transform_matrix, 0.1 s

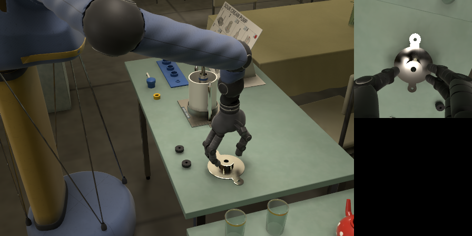R 617 -527 54, 0 1 -100, -96 -27 0, 66, tips 0 -45 177, 15 43 178, -15 43 178. Base. Camera 335 -1520 876, 10 83 -55, 99 -14 -3
matrix: 0.267 -0.964 0.000 0.617 -0.964 -0.267 0.007 -0.527 -0.007 -0.002 -1.000 0.054; gripper: 0.066; thumb: 0.000 -0.045 0.177; index: 0.015 0.043 0.178; middle: -0.015 0.043 0.178
base: 0.000 0.000 0.000

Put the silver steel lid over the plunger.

matrix: 0.266 -0.964 0.002 0.617 -0.964 -0.266 0.007 -0.526 -0.006 -0.004 -1.000 0.032; index: 0.015 0.044 0.178
